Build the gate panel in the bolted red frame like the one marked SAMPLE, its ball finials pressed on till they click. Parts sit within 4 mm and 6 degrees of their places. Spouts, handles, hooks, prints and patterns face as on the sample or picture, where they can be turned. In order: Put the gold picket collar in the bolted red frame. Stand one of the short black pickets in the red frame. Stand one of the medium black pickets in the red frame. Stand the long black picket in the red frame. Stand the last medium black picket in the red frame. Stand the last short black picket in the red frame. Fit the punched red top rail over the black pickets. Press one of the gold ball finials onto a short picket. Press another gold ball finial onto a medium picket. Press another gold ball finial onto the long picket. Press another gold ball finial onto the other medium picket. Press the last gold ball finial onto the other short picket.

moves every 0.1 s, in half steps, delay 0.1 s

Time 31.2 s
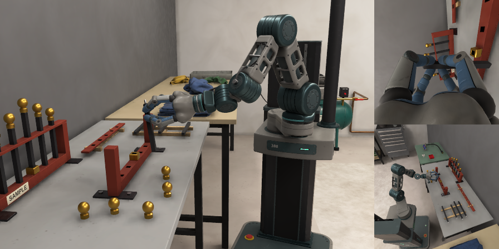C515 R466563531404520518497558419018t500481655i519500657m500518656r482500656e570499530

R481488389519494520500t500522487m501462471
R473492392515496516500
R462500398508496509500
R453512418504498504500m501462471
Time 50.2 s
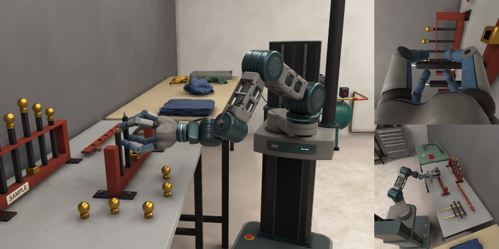C515 R452573511401501514490571431054t500464657i537500657m500536657r464500657e556525513

R571494505496502496500i499500500e558478503
R573496531488504490500e562460522
R566496559482506484500
R548494578477508478500
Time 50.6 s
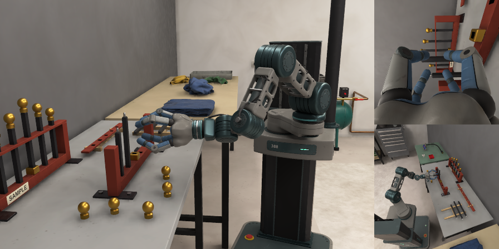C515 R465572513401505515492569428052t500464657i536500657m500536657r464500657e567519514

R534494583473510476500
R522494586471512475500
R514496588471512475500
R508496588471512475500
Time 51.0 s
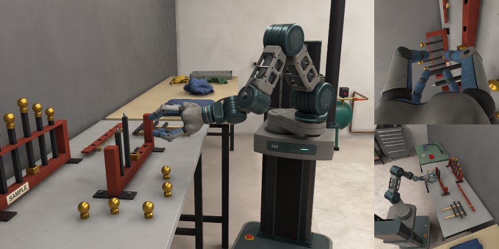C515 R473572528404521518497557418052t500464657i536500657m500536657r464500657e575504528

R505496591473514474500
R504496592473516474500
R503496591473516476500
R501496589473516476500
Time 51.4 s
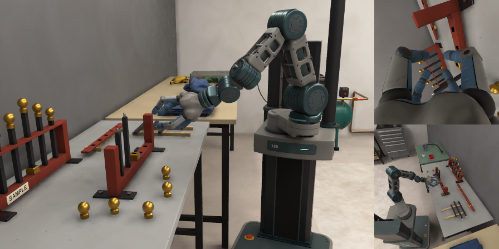C515 R475572550413544521496537407052t500464657i536500657m500536657r464500657e582494543

R500496591473516476500
R497498590475518477500
R495500589475520477500
R497500588475520477500
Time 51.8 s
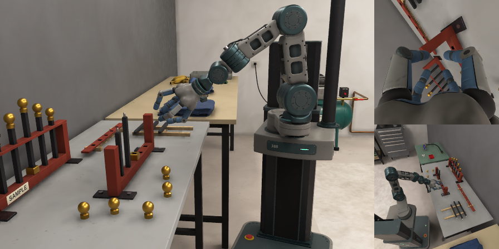C515 R476572569424561521489520403052t500464657i536500657m500536657r465500657e584491550

R497500588477522478500
R494500585477522478500
R491502582477522478500
R491502582478524477500
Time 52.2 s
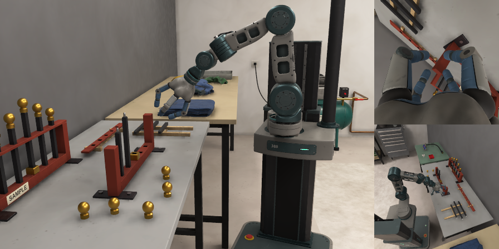C515 R475572587438576520476506403052t500464657i536500657m500536657r465500657e577491554

R491504582478526477500
R489504579480524478500
R486504579481524477500
R485504577482526478500
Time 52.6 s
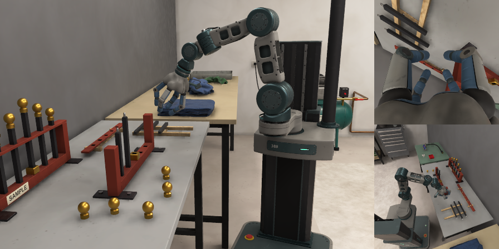C515 R474573604455588516459496409052t500464657i536500657m500536657r465500657e564492562

R485506574482526478500
R482506574482526478500
R479506574484528477500e423530567
R476508577485528475500e420536572
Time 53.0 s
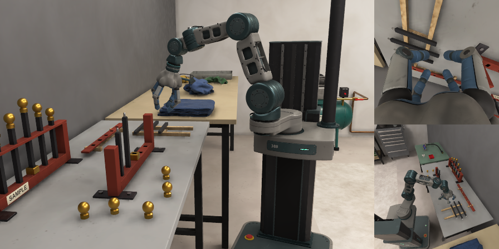C515 R472574617471595512444493418052t500464657i536500657m500536657r465500657e548495575

R473510580487526477500e415540582
R467516591488526478500e410550592
R463524598488524481500
R460538595492518486500
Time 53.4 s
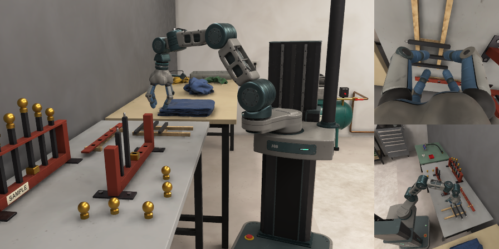C515 R466576637492600504426497433052t500464657i536500657m500536657r465500657e529504592

R460550589495510491500
R469562564
R480568543
R489556521
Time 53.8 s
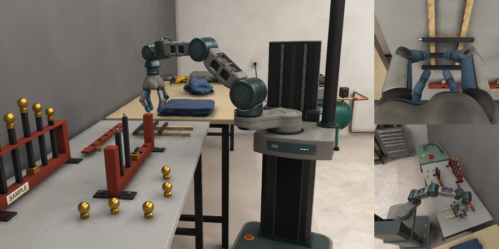C515 R459587654501600499420501440052t500464657i536500657m500536657r465500657e515516611

R494540508
R499520501
hold
hold
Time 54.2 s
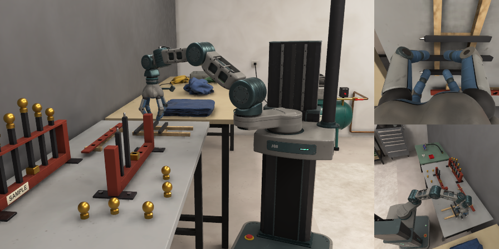C515 R457596657500600500420500440052t500464657i536500657m500536657r465500657e513520613

hold
hold
R501514499t500504500i496500500m500496500r505500500
R500528497500502500500
R500536497t500504500i496500500m500496500
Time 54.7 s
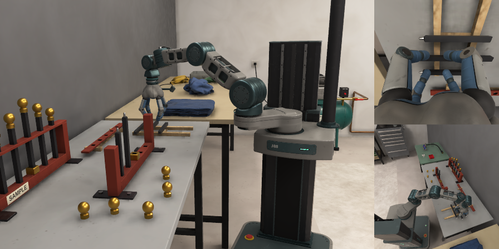C515 R457597657500600500420500440050t500465657i535500657m500535657r465500657e513520613

R500534497t500504500i496500500m500496500r505500500
R501526499t500504500i496500500m500496500
R500518500t500504500i496500500m500496500r505500500
Rt500504500i496500500m500496500r505500500
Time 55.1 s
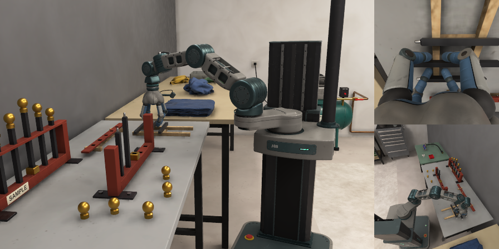C515 R457603657500600500420500441040t500471657i530500657m500530657r472500657e513522613

R500502500t500504500i496500500m500496500r505500500
Rt500504500i496500500m500496500r505500500
Rt500504500i496500500m500496500r505500500
Rt500504500i496500500m500496500r501500500
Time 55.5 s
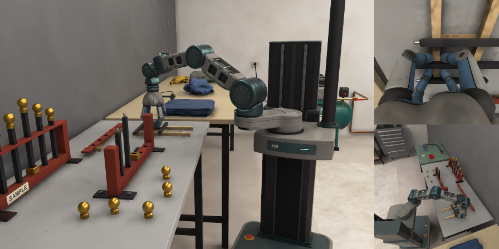C515 R457605657500600500420500441030t500476657i525500657m500525657r477500657e512523613

Rt500504500i496500500m500496500r499500500
Rt500499500i495500500m500496500
Rt500501500i499500500m500499500r502500500
Rt500512494i485500492m500484492r519500491
Rt500522488i469500480m500469481r533500480
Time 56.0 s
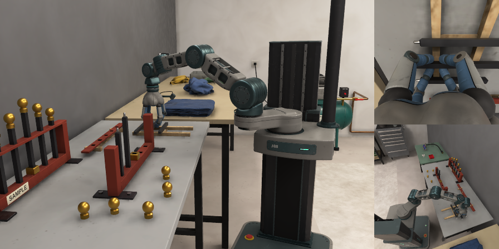C515 R457605657500600500420500441025t500478658i521500658m500522658r477500658e512523613

R500496500t500527482i460500470m500460470r540500470
R500476500m500462472r539500472
R500450497t500525484i463500472r538500472
R503424486501498501500i463500472
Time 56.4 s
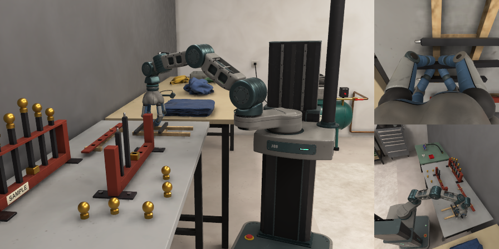C515 R457602657500600500420500441018t500482655i518500656m500519656r481500656e513522613

R508410471501496504500
R515410448504488510500
R519420430507482516500
R521438423511476520500
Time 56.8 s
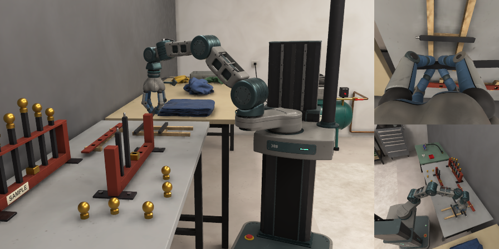C515 R459585649495600503423498436018t500482655i518500656m500519656r481500656e518513606

R518454426513474523500
R518466431513472523500
R516470433513472523500
R516474433515474522500
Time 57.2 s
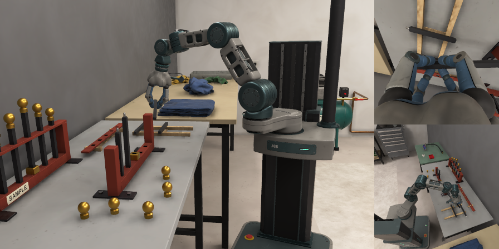C515 R462576636479597510436494424018t500482655i518500656m500519656r481500656e534502588

R515474431515474522500
R515476431516474520500
R512478431518474522500
R511478430518474522500
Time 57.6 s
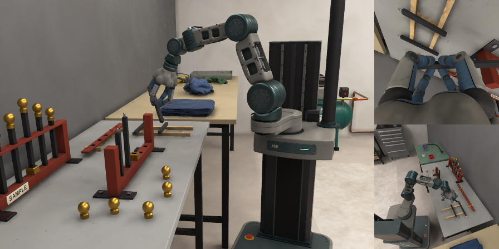C515 R465571620459590516455495411017t500482655i518500656m500519656r481500656e549495574

R511478430519476520500
R511478430519476520500
R509480431520476522500
R508478432520478522500
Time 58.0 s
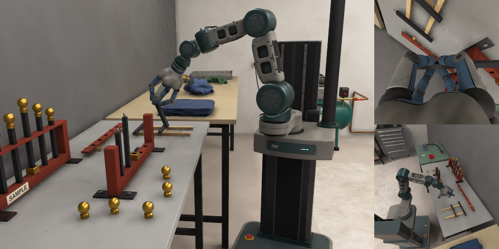C515 R466566605442579519473503404017t500482655i518500656m500519656r481500656e563492563

R507480431522478521500
R505480429522478521500
R505480432523480522500t500524486i463501472m501463472r538501472
R504480434523482522500i463501472m501463472r538501472
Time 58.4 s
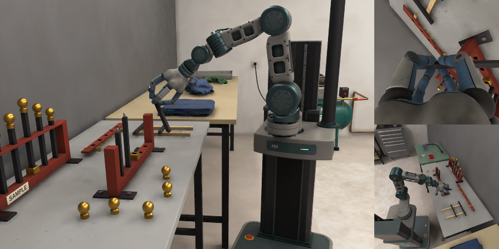C515 R467562591427565521487516402017t500482655i518500656m500519656r481500656e575491555

R502480432525482521500i463501472m501463472r538501472
R502482432526482522500i463501472m501463472r538501472
R502482432526482522500i463501472m502463472r538501472
R502480432526484522500i463501472m502463472r538501472
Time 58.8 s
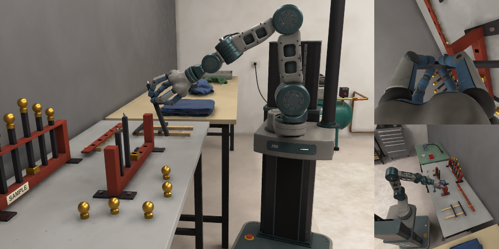C515 R467558576415548521495533406018t500482656i518500656m500519656r481500656e584490551

R501480434527484524500i463501472m502463472r538501472
R499482435527486524500i463501472m502463472r538501472
R499482435526488525500i463501472m502463472r538501472
R498482431526490525500i463501472m502463472r538501472
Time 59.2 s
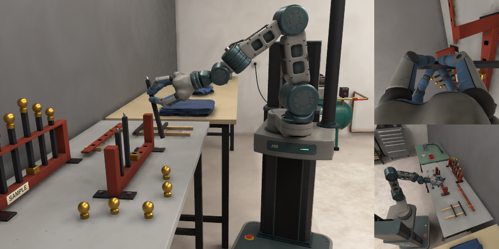C515 R467553562406529519498551414018t500482656i518500656m500519656r481500656e585491549

R498480425527490524500i463501472m502463472r538501472e477522467
R496478414527490524500i463501472m502463472r538501472e475532455
R493478405525492523500i463501472m502463472r538501472
R482486402518496516500i463501472m502463472r538501472
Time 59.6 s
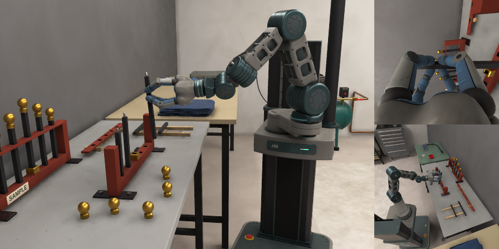C515 R466549545402508515494566425018t500482656i518500656m500519656r481500656e581495543

R469498414508498509500i463501472m502463472r538501472
R460514439503500503500i463501472m502463472r538501472
R452526466i463501472m502463472r538501472
R457528486i463501472m502463472r538501472
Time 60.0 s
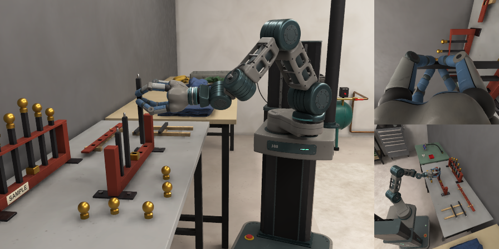C515 R459550529401502515491570430018t500482656i518500656m500519656r481500656e573502532

R469522496i463501472m502463472r538501472
R486512502i463501472m502463472r538501472
R496504501t501524486i463501472m502463472r538501472
Rt501524486i463501472m502462472r538501472
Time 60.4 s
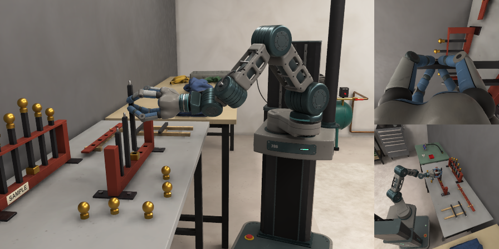C515 R454554528401502515491570430018t500482656i518500656m500519656r481500656e566507529

Rt501524486i463502472m502462472r538502472
R500498503501500501500t501524486i463502472m502462472r538502472
Rt501524486i463502472m502462472r538502472
R500498500t501524486i463502472m502462472r538502472
Rt501524486i463502472m502462472r538502472
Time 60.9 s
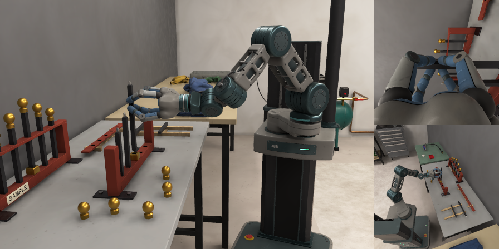C515 R454554528401501515491571430018t500482656i518500656m500519656r481500656e565507529

Rt501524486i463502472m502462471r538502472
R500502500t501524486i463502472m503462471r538502472
R499506501500498500500t501524486i463502472m503462471r538502472
R499508501t501524486i463502472m503462471r538502472
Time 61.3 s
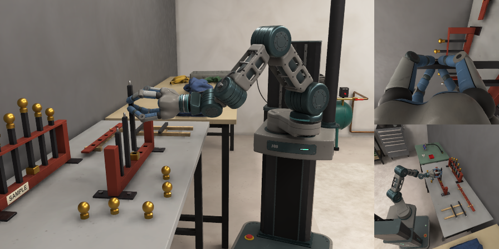C515 R454554528401501514491571430018t500482656i518500656m500519656r481500656e565507528

R500510503t501524486i462502472m503462471r538502472
R501512501t501524486i462502472m503462471r538502472
R501512499t501524486i462502472m503462471r538502472
R500508500t501524486i462502472m503462471r538502472
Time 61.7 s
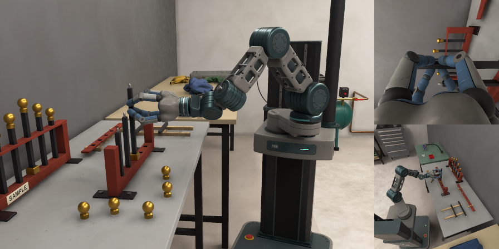C515 R453557528401501514491571430018t500482656i518500656m500519656r481500656e564508528

Rt501524486i462502472m503462471r538502472
Rt501524486i462502471m503462471r538502472
Rt501523486i462502471m503462471r538502472
R500500500t501523486i462502471m503462471r538502472
R500512500t501523486i462502471m503462471r538502472
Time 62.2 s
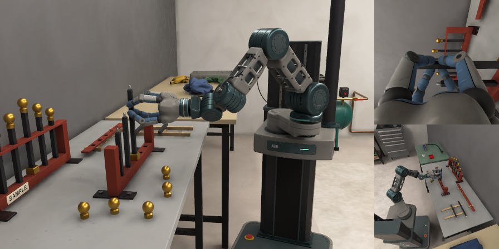C515 R453558528401501514491571430018t500482656i518500656m500519656r481500656e563509528

R500524500t501523486i462502471m503462471r538502472
R500532500t501523486i462502471m503462471r538502472
R501532501t501523486i462502471m503462471r538502472
R501530501t501523486i462502471m503462471r538502472
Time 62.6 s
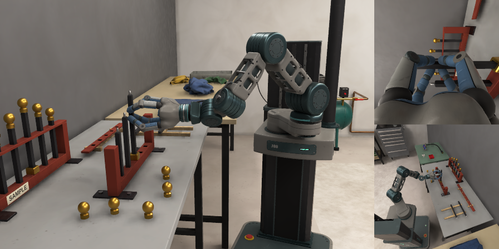C515 R453563528401501514491571430018t500482656i518500656m500519656r481500656e561512526

R500530500t501523486i462502471m503462470r538502472
R500522500t501523486i462502471m503462470r537502472
R500512500t501523486i462502471m503462470r537502472
Rt501523486i463502472m503462471r537502472
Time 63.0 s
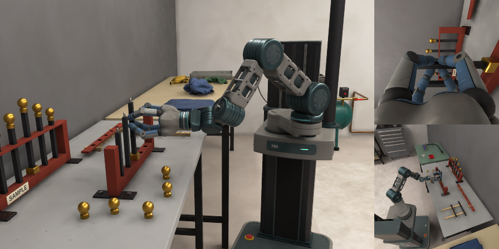C515 R453569528401501514491571430017t500482656i518500656m500519656r481500656e559516524

R501500501t501523486i463502472m503462471r537502472
Ri462502472m503462471r537502473
Rt501523486i462502471m503462471r537502473
R500500500t501518490i470502480m503470480r530502481
Rt500506498i489501495m501489495r511501495
R500502500t500499500i501500500m500501500r499500500
Rt500497500i503500500m500503500r497500500
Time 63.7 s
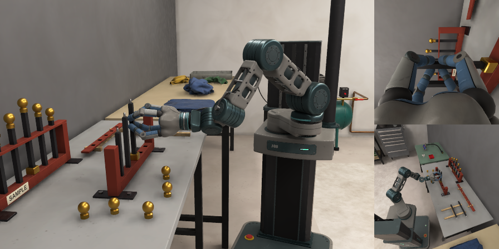C515 R453569529401501514491571430020t500481656i519500657m500520656r480500657e558517524

Rt500496499i504500499m500504499r496500499
Rt500485500i515500500m500514500r486500500
Rt500483500i517500500m500517500r483500500
R503500500t500489501i512500501m500511501r489500501
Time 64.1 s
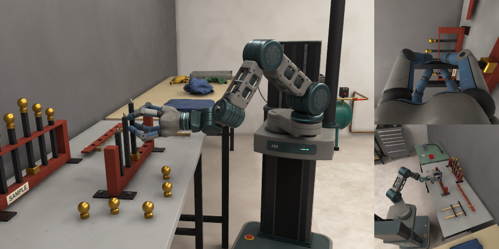C515 R453569529401501514491571430040t500470656i529500656m500529656r471500657e558517524

R517498498t500498501i504500501m500504501r496500501
R534496496m500499501
R555494498499500499500i499500500r501500500
R568492505494502497500i499500500m500499500
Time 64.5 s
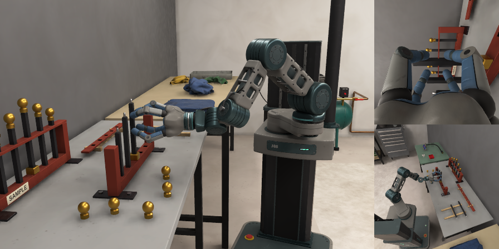C515 R458569528401501513491571430052t500464657i536500657m500536657r464500658e561516524

R566490524489504491500e562462522
R552488541482506484500e559446540
R532486558477508478500
R516486564473510476500
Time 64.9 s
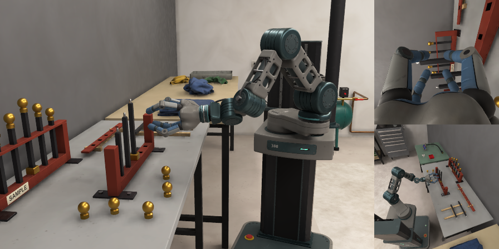C515 R471567534402511515495564423052t500465657i536500657m500535657r464500657e573509528

R506486568471510475500
R500488568470510473500
R495488571473512474500
R490488572473514474500
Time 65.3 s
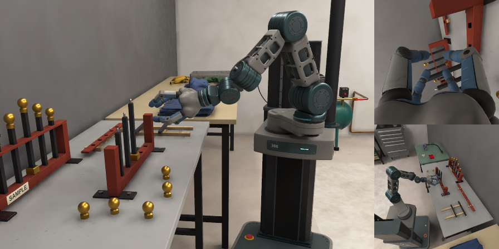C515 R472565548407531519498547412051t500465657i536500657m500535657r464500657e581496541

R488490575471514475500
R486492576473516476500
R485494577473516476500
R486494576473518476500
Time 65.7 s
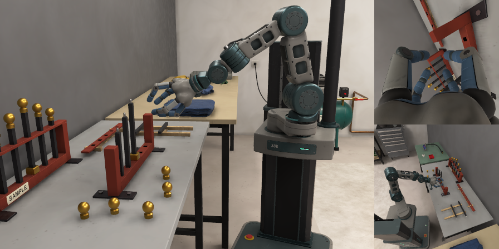C515 R470564564416551520495529405051t500465657i536500657m500535657r464500657e585492548

R485496577474518478500
R483498576475520477500
R482502577475520477500
R483504576475522477500
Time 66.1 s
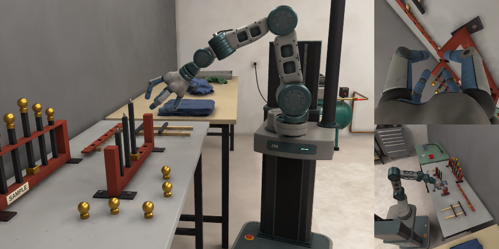C515 R467563580429568520485513402051t500465657i536500657m500535657r464500657e579491552

R483506576477522478500
R482506574478522477500
R482508574478524477500
R479510574478526477500
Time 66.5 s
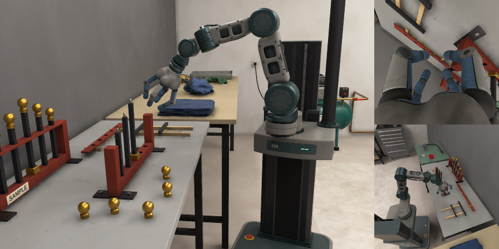C515 R464565596445582518470500405051t500465657i536500657m500535657r464500657e566492558

R479510574480524478500
R479512574481524477500
R479512571481526477500
R476512571482528478500
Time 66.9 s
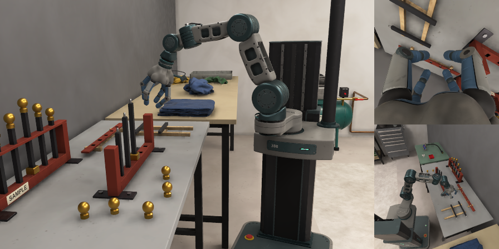C515 R460567612463592513452493413051t500465657i536500657m500535657r464500657e550496569

R476514574484526477500
R476516574484526477500
R473518577485528475500
R470520582487528477500
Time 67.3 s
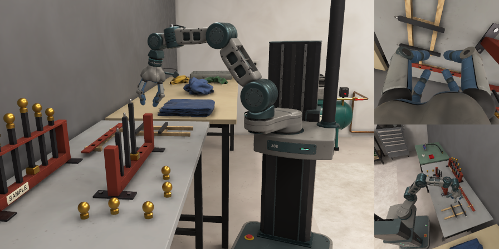C515 R456570625479597508436493423051t500465657i536500657m500535657r464500657e532502584

R466528592488526478500
R461536599491522481500
R461550596493516487500
R466562587496508493500
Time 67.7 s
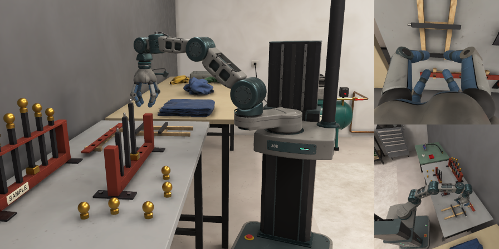C515 R449576644497600502422499437051t500465657i536500657m500535657r464500657e513515605

R476570566
R481570545
R489558521
R495542510
